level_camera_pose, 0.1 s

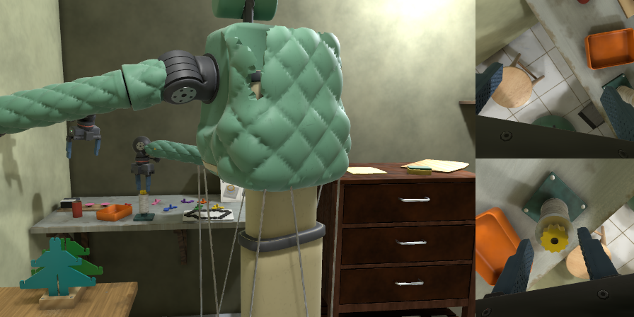R -455 404 1752, 0 100 -1, 86 0 -50, 50. L -663 212 1579, -22 95 20, 66 0 75, 110. Base. Camera 553, 0 15 99, 100 0 0
R386601688500600499586500450050 L334553645478595520566500575110 B500500500

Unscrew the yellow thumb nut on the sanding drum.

R387604688500600500576500435050
